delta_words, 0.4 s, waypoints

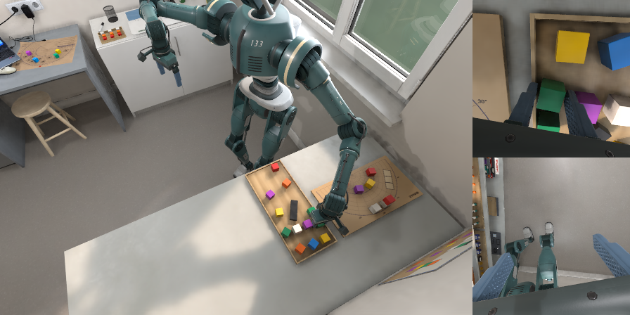R -307 695 880, 0 100 0, -72 0 70, 110. L 316 1021 339, 0 100 0, -96 0 -26, 38. Base. Camera 1050, -3 83 55, 100 3 0

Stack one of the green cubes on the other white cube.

R right 0 L up 1 close 17 B500500500
